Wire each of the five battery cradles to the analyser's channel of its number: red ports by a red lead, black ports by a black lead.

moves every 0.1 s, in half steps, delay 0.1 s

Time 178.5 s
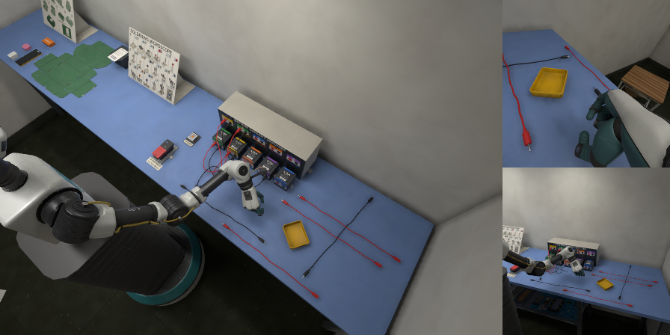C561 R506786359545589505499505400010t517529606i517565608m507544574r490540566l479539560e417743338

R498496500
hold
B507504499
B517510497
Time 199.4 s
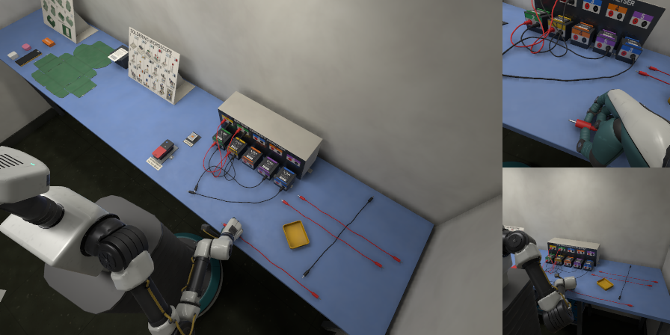C561 R464800339471592525564500577001t518534606i519557608m506544569r490540561l479540556e435738236

R531424546511532486500m500500497l500500498
R547416555515542484500t501507496i502492495m500500497r500501497l500501498
R557420555519550487500t501509495i502490494m500500497l500501498
R566430550522556490500t501511494i502489493m500501498l500501498
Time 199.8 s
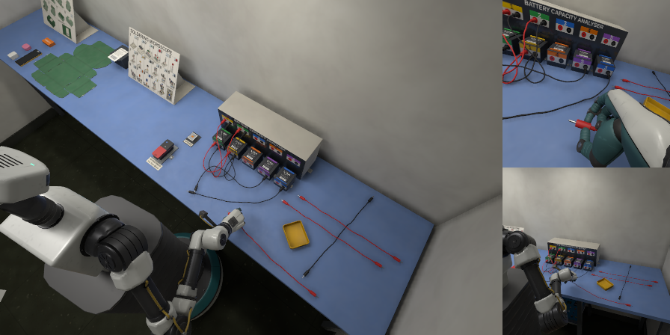C561 R474783350490591540583486554001t518534606i519556608m506544565r490541558l479541553e429746243

R572448543521560494500t501513493i502487492m500501498r499501499
R574466539521562498500t502514492i503486491m500501499r499501499l500501499
R576486542518564499500t502516491i503485490
R578504544514564502500r500501499
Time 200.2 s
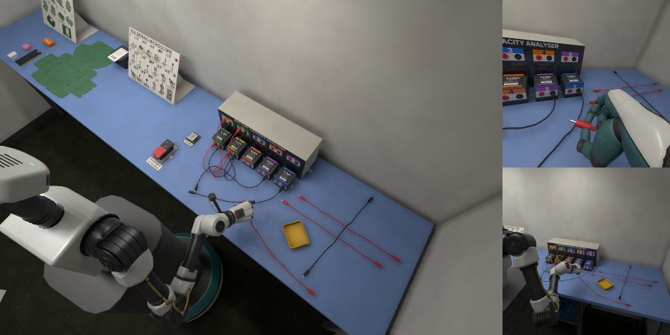C561 R488775358509585552596479517001t518535606i519556608m506545563r490542557l478542551e424755256

R576520552510564504500t502515492
R579536560505564505500
R570550565497560506500
R558558563491554505500
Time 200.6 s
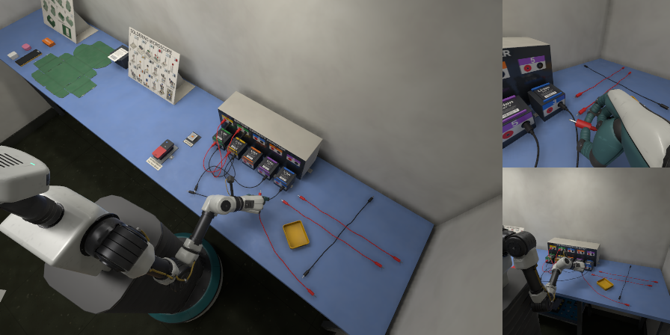C561 R507782370531583546593483468001t518535606i519556607m506545563r490543556l478542551e423763291

R545560557485546504500
R534556549484538501500
R525546541482532499500
R518530534480528497500
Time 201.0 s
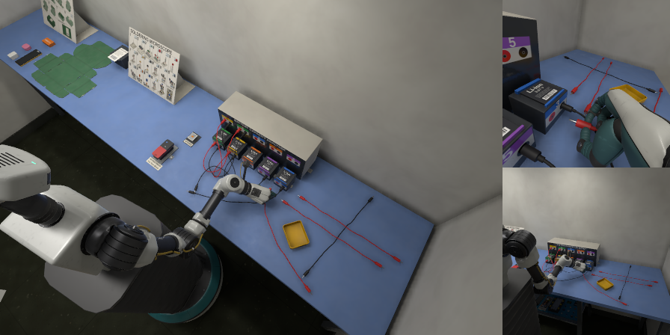C561 R515794379541587526581479445001t518535606i519556607m506545563r490543556l478542551e428758316

R514516527485520495500t502512494i503488493
R506504513492510497500t501507497i502492496m500501499r500501499l500500499
Rt501506497i502493496
hold
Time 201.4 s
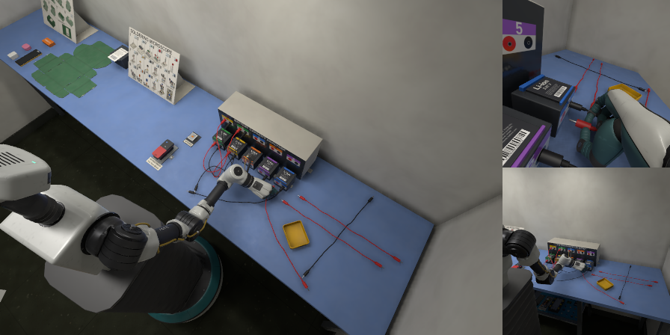C561 R517796383545588516575473439001t518535606i519556608m506545562r490543556l478542551e430753325

Ri501493496
hold
hold
hold
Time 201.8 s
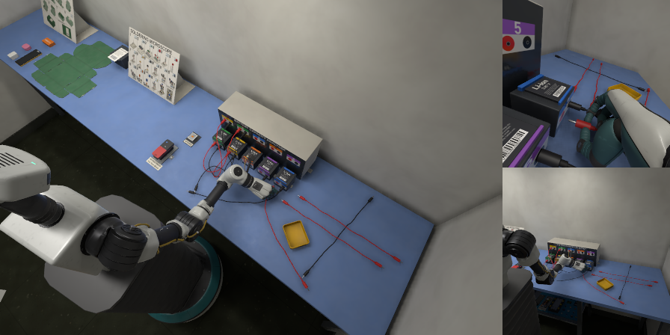C561 R517796383545588516575473439001t518534606i519556608m506546562r490543555l478542550e430753325

R496496497
hold
hold
hold
R503496505496504501500
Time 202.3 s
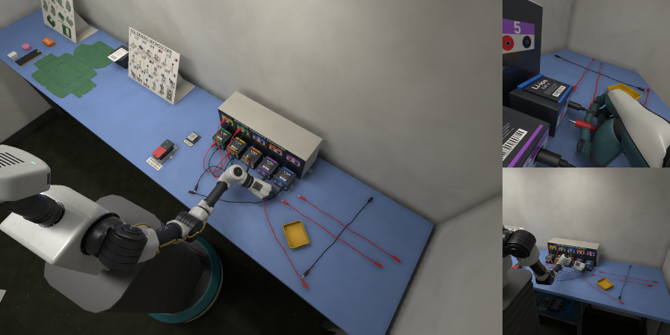C561 R517796382545588516575473439001t518535606i519556608m506546562r490543555l478542550e430753325

R508494510493508503500
R510494512
R507496509
R505496509
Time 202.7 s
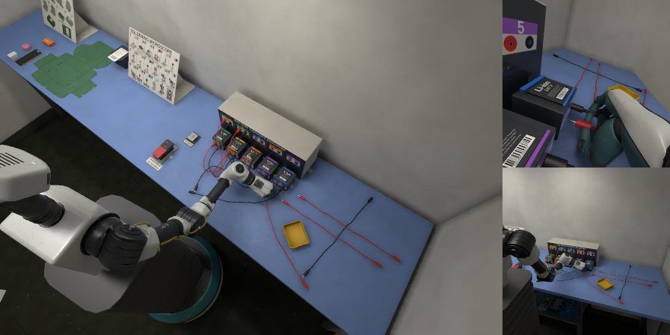C561 R519796384544589512573472437001t518535606i519556608m506546562r490543555l478542550e432750329

R503496507
R501496504
hold
hold
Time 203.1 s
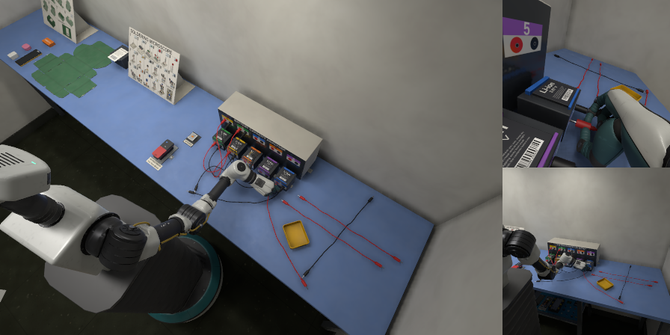C561 R520796385544589512573472437001t518535606i519557608m506546562r490543555l478542550e434748331

R497496504503500496500t501508497i501491495m500499501r500500501l501500501
R495496505505498495500t502511495i502489493
R497496506505498495500t502513493i502486491
R501494508t502515492i501484489
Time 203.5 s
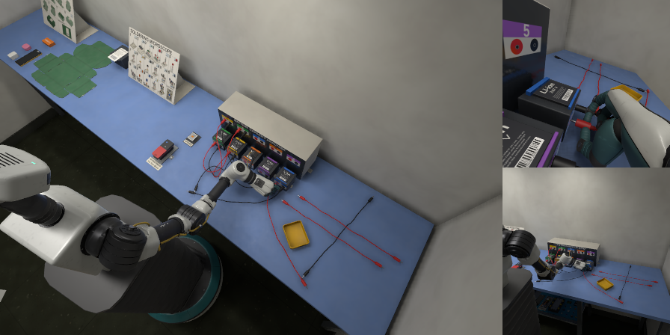C561 R520796385546588514572472437000t519536605i524557609m506545563r490543556l478542551e433749330

R502494514t502517491i498481485
R502494514t504519489i502479484
R504496513t505521487i504478483
R507496516
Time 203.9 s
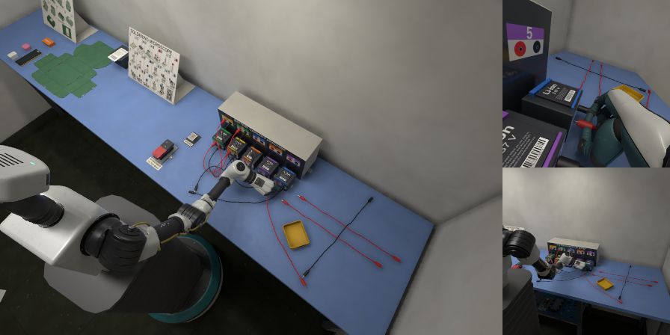C561 R520796387547587514572472437000t516536605i519557608m506545563r490543556l478542551e434748332

R507494517t505520488
R507494519i505478484
R506494521
R508492524
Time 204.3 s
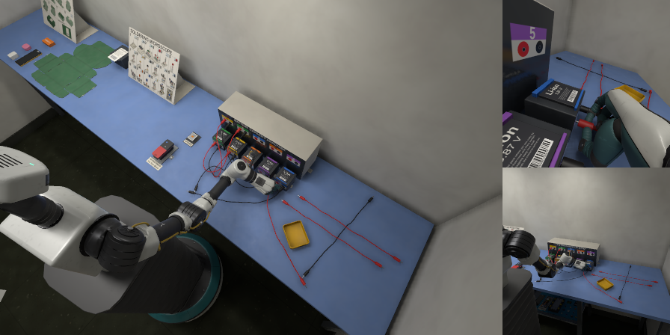C561 R521796388547587514572472437000t516536605i518557608m506545563r490543556l478542551e435746334

R510492526t505520487
R512494526
R506492523
R503494517
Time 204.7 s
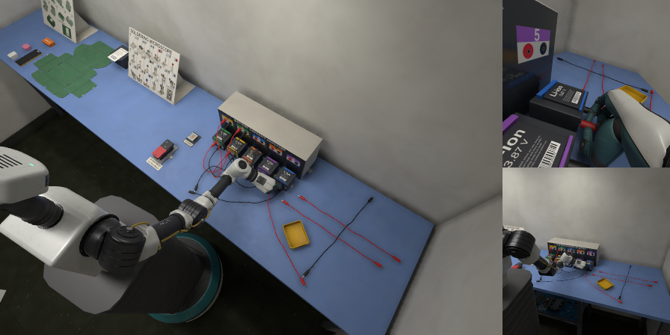C561 R523796389547587514572472437000t515537605i518557608m506545563r490543556l478542551e436744336

R497494506507496495500
R492494497512494490500
R493494495
R494494497503498496500
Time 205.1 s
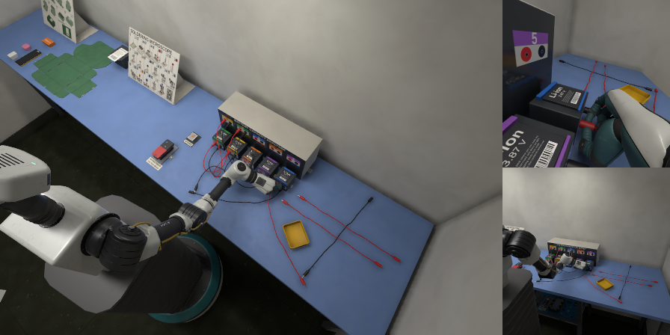C561 R522796389550584520573472437000t516536605i518557608m506545563r490543556l478542551e434747332

hold
hold
Rt502511494i503488493
Rt499500500i500499500
R494494499t500498500i500502500
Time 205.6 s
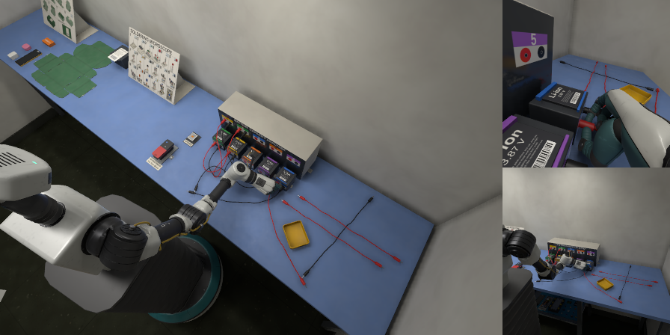C561 R522796389550584521573472437000t516536605i518557608m506545563r490543556l478542551e434749331

Rt500496501i499504499
Rt501493500i499507499m500499503r500499502l500499501
Rt501493500i499507499m500500506r500498506l500500503
Rt501497500i499504500m500500506r500499504l500499503
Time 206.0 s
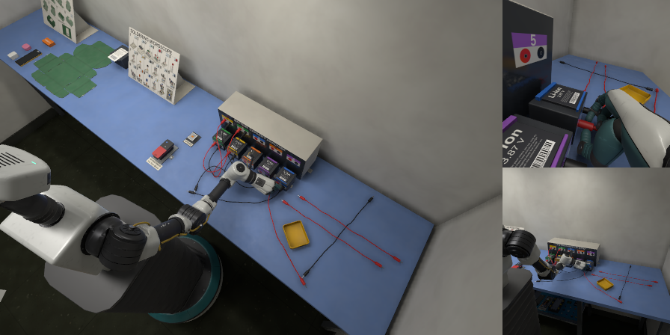C561 R522796389550584521573472437006t516532606i518562608m506544564r490543557l478542551e434749331

Ri500501500m500500506r500497504l501498506
R494488497500500502500i500499500m500499505r500498504
R483474491499498508500m500499504r500499505l500500503
R474462483499496516500m500500503l500500502
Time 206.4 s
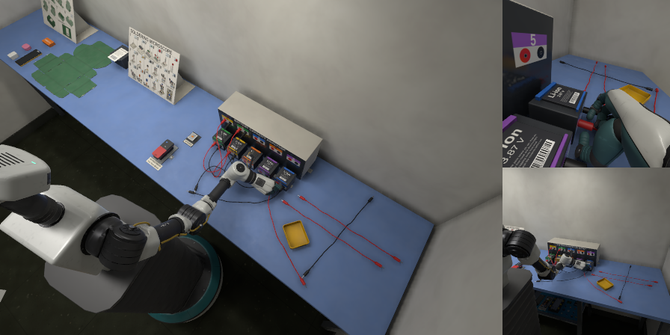C561 R522796389550584520573472437011t517528606i517566608m506544571r490540563l479540557e433749331

R467454478498490524500
R464450475495482532500
R462448475491472537500l500499501
R459450477491460539500
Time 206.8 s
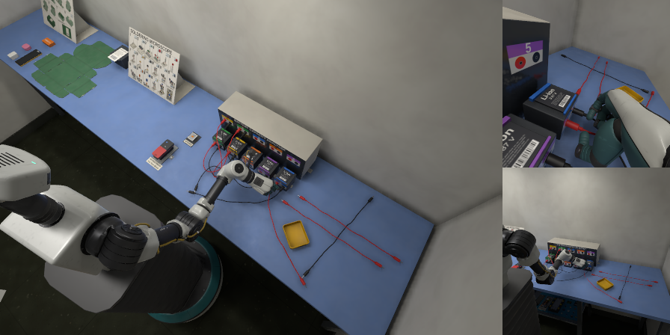C561 R515788385534591522581483443011t517529606i517565608m506544574r490540566l479540559e430753324

R461454477490450537500
R463458479488442532500
R465462482487438526500
R466466486488436520500
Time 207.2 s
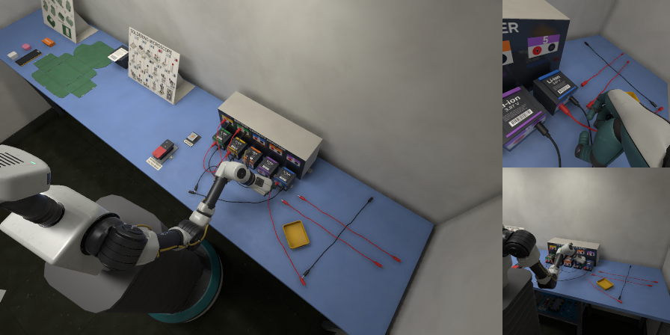C561 R506778380499598520598505479011t517529606i517565608m506544574r490540566l478539560e435756314

R468468486489436516500
R470468489490434512500
R470472489490434510500
R470472489491432507500
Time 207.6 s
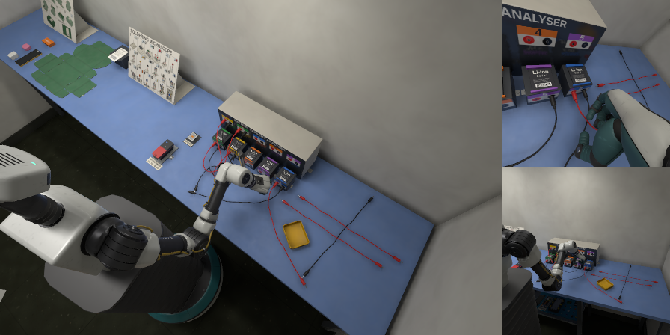C561 R499773377482598507596516524011t517529606i517565608m506544574r490540566l478539560e441755308

R470472489493434503500
R470472489494434501500
R470474489494434501500
R471474489494436499500
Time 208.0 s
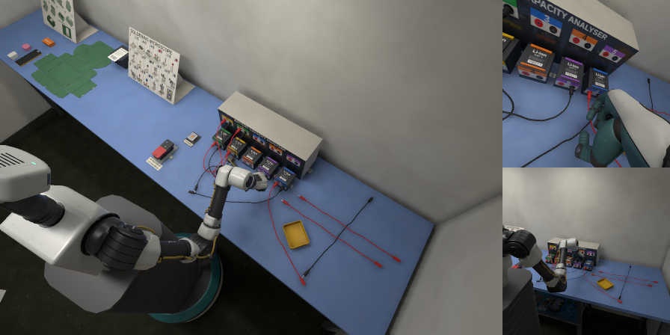C561 R493768374480598493575520563011t517529606i517565608m506544574r490540566l478539560e447754302

R473476489496442499500
R481482493498458500500
R489490496500478500500
hold
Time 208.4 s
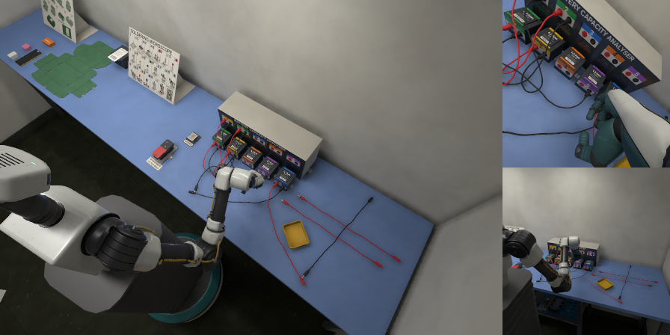C561 R489764371485598484549521584011t517529606i517565608m506544574r490540566l478539560e451752299

hold
hold
B501500503
B502501514
B504503529
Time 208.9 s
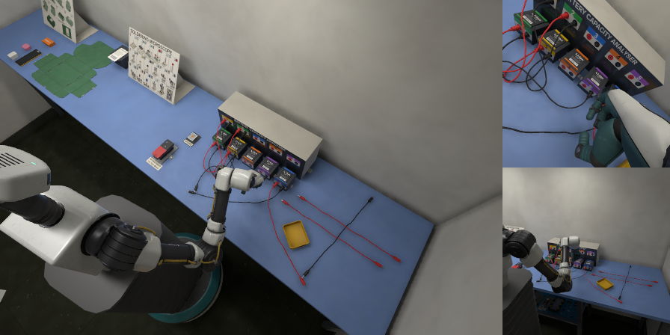C561 R489764372485598484546521586011t517529606i517565608m506544574r490540566l478539560e451752300

B506505544
B508507556
B509508565
B510508572
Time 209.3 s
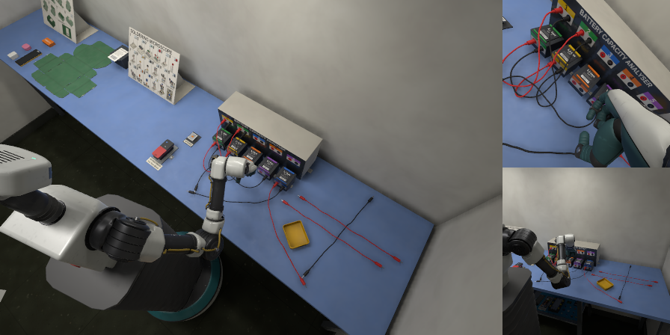C561 R480764388487598483537521591011t517529606i517565608m506544574r490540566l478539560e451752311

B511508576
B511509575
B510509572
B509507564
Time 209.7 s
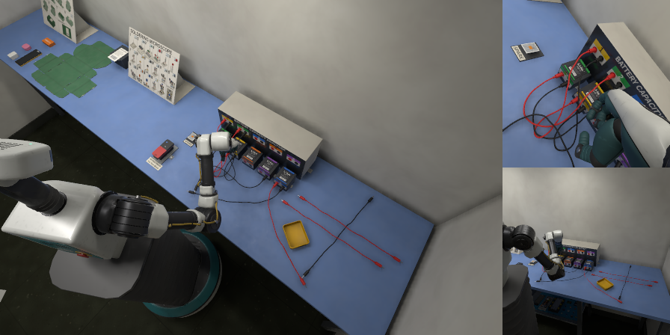C561 R459764416491598480517521596011t517529606i517565608m506544574r490540566l478539560e447752335

B508506555
B506505540
B504503526
B501501512
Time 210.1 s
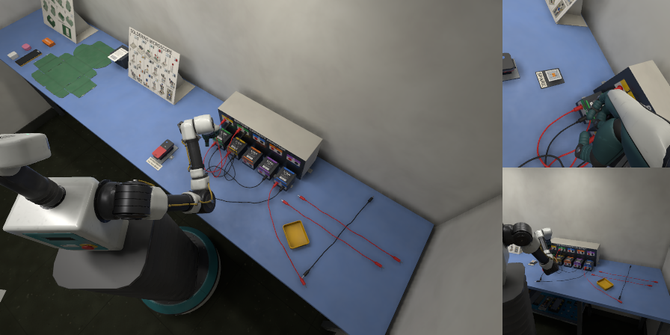C561 R439764434494598479501521598011t517529606i517565608m506544574r490540566l478539560e441752351

hold
hold
hold
hold
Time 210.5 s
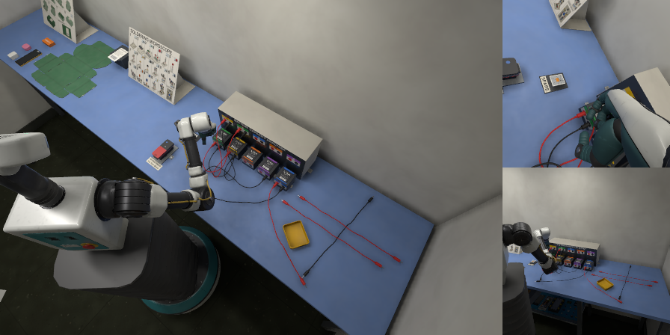C561 R437764435495598479499521598011t517529606i517565608m506544574r490540566l478539560e440752353

hold
R493506484496480499500
R488514465492458499500
R484520451490444498500
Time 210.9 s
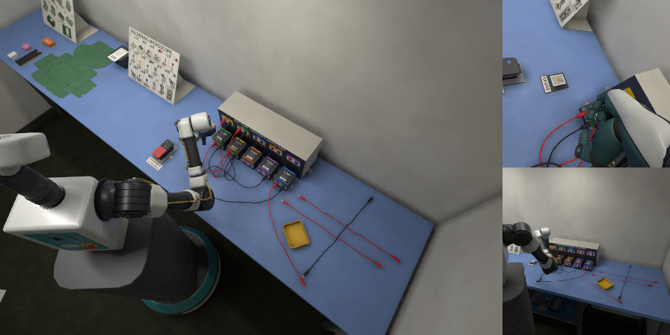C561 R436765433497597477490523597011t517529606i517565608m506544574r490540566l478539560e442751351

R481520446490438498500
R477520445492434501500
R475520443491432505500
R475520443490434508500
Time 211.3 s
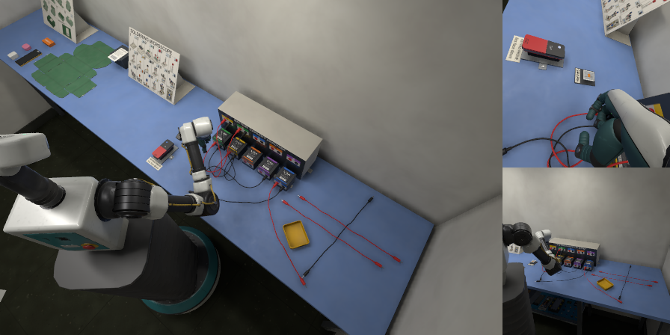C561 R433770422509596472450528582011t517529606i517565608m506544574r490540566l478539560e447751345

R474520441492434511500
R472524438491436515500
R469530436491438519500
R468544429487442526500
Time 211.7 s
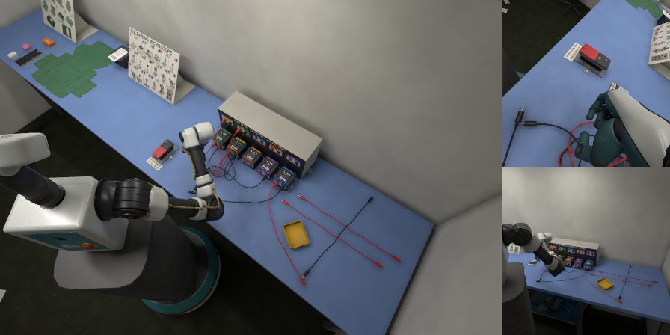C561 R429774412515595473420528553011t517529606i517565608m506544574r490540566l478539560e451750341

R472560426482448531500
R489572435480462533500
R506572454481476529500
R510562475486488524500
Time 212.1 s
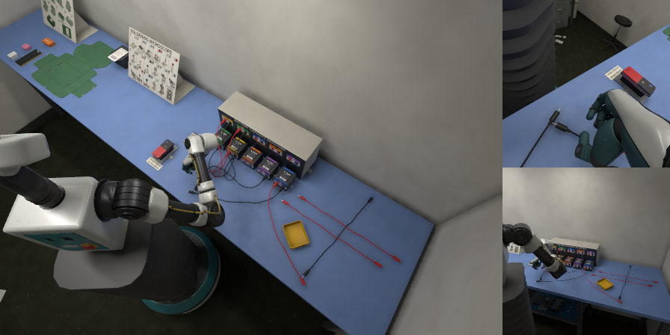C561 R424788396504594465402511516011t517529606i517565608m506544574r490540566l478539560e452750334

R507546493492494521500
R502524500
R498506502499500504500
R496498499
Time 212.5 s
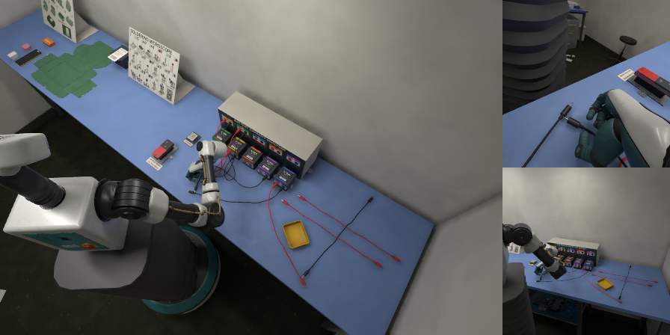C561 R426796394495592460401500511011t517529606i517565608m506544574r490540566l478539560e451751335

hold
hold
R493506493500506500500
R487514483500512500500
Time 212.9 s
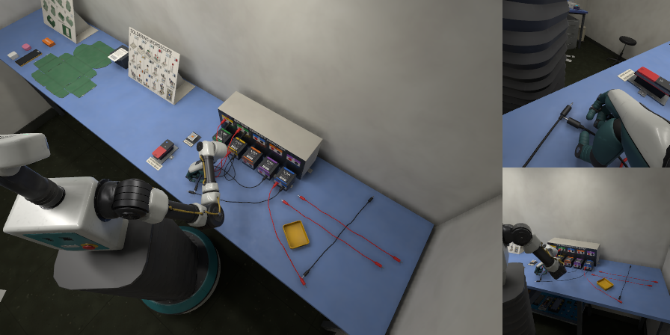C561 R426796394495592460401499512011t517529606i517565608m506544574r490540566l478539560e451751334

R486520477498514500500
R487520480498512498500
R490522488
R493520495
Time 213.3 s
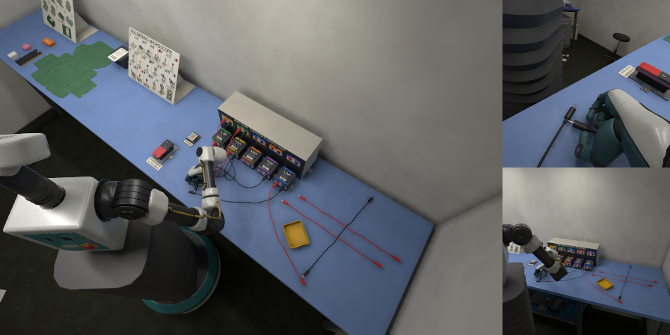C561 R423801390492591460402500520011t517529606i517565608m506544574r490540566l478539560e451752328

R496512501
hold
hold
R500498500
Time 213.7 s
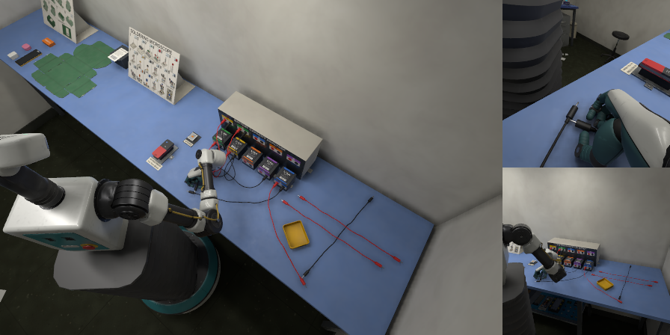C561 R423803389492591460402500520011t517529606i517565608m506544574r490540566l478539560e449752328

hold
Rt500505500i500495500
hold
Ri501495500
Ri500495500
Ri500495500
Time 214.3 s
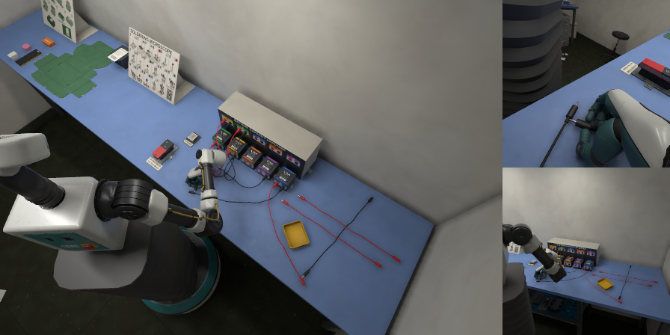C561 R423803389492591460402500520004t517533606i518560608m506544574r490540566l478539560e450752328

Rt500497500i500495500
Rt501501499i501497498
Rt501509496i501493495m500500497r500500497l501501498
Rt502516492i503489492
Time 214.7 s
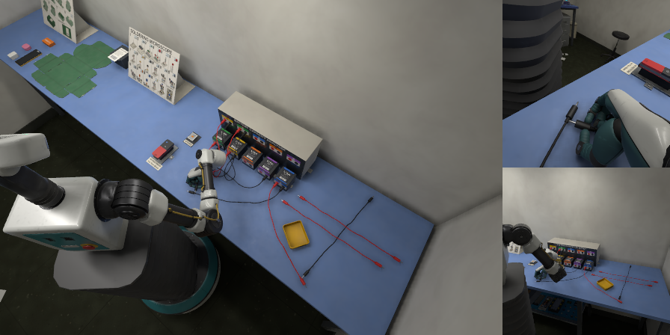C561 R423803389492591460402500520003t518532606i519557607m506544574r490540566l478539560e450752328

Rt501511494i502491495m500500497r500500497l501500497
R498488500t501505498i501496498m500500497r500500497l501500497
R496472501500498500500m500500497r500500497
R493452503500496500500m500500497r500500497l500500498
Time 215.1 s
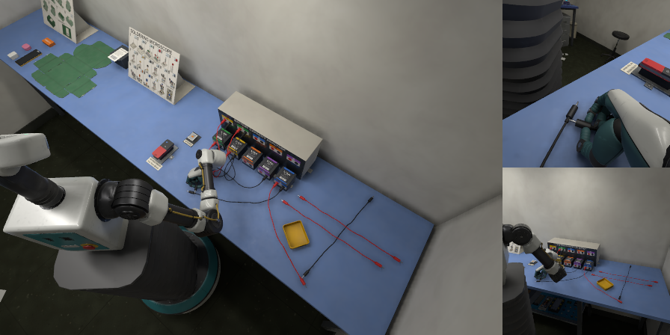C561 R423803389492591460402500520001t518535605i519557607m506544571r490540563l479539557e450752328

R485430505498492500500t500507497i501493497m500500497r500500497l500500498
R491416519498492498500
R507408542501498494500m500500497r500501497l500501498
R527414564500512490500t501509496i501491496m500500497l500501498
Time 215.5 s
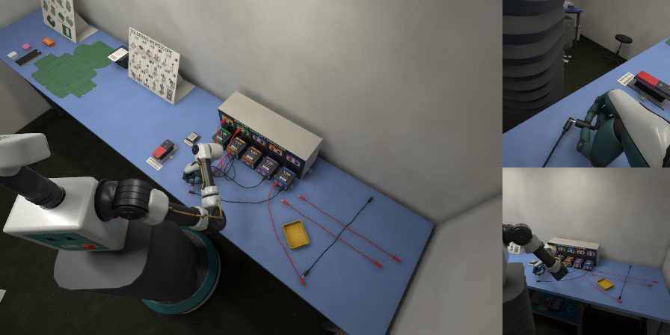C561 R422788392495591459401502516001t517535606i519557607m506544567r491540559l479540554e455748334

R548424575495526485500t501507497i501493497
R557436579486540485500m500501498r499501499l500501499
R557444579480550488500l500501499
R550450574477556494500t501508496i501492496r499501499
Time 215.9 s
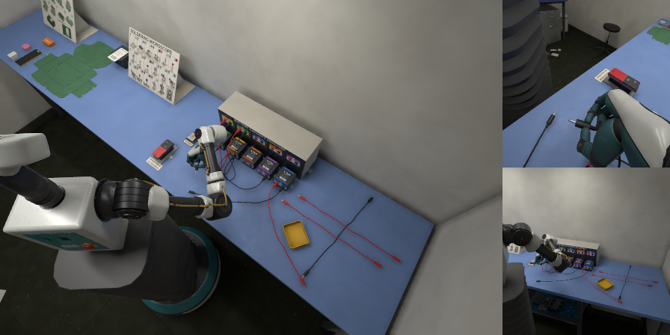C561 R431773407494589455407512535001t517535606i519557608m506544563r490541557l479541552e460741346

R543452570476558498500r500502499
R537454565476556500500t501510495i502490495
R536454563475556502500t501511494i502489494
R536450563473556503500t501510495
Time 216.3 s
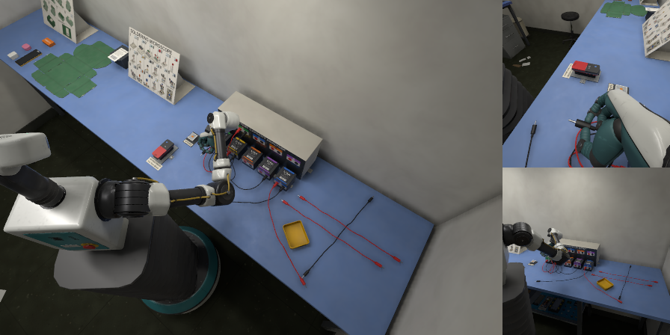C561 R440764421475580445428523566001t517535606i519556608m506545563r490543556l478541551e461735357

R536448561473556505500t501507497i501493497m500500499
R536444559472556507500
R535444555472554509500t501508496i501492496
R530446548474550510500t501507497i501493496
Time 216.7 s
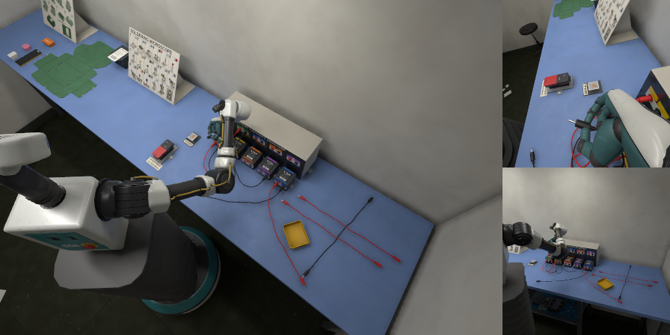C561 R446754433453569445453533582001t517535606i518557608m506545562r490543556l478541551e462730364

R525452541476542510500
R518464527483530507500
R506480511491514505500
R500492500498504500500
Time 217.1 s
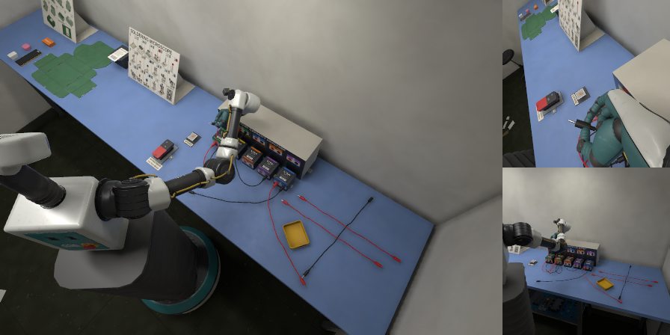C561 R451744443432555452477546586001t517534606i518557608m506545562r490543556l478541551e462723371

hold
hold
hold
R496498497
hold
